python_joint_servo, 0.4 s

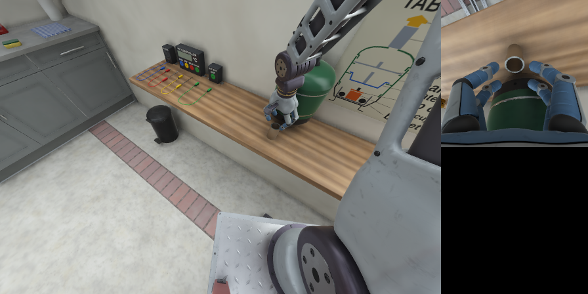R joints -8 24 124 -22 26 -19, 722 21 109, 15 -15 -98, 70 72 0, 50, tips 19 -33 146, 18 33 147, -18 33 146, -18 -33 146. Torso joints 479. Camera 248 199 559, 56 7 -82, 13 -99 0
arm.servo_j([-0.134, 0.412, 2.167, -0.391, 0.461, -0.325])
arm.gripper.move(0.050)
arm.move_thumb(0.019, -0.033, 0.146)
arm.move_index(0.018, 0.033, 0.147)
arm.move_middle(-0.018, 0.033, 0.146)
arm.move_ring(-0.018, -0.033, 0.146)
torso.move(0.479)

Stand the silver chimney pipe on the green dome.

arm.servo_j([-0.134, 0.430, 2.169, -0.409, 0.442, -0.306])
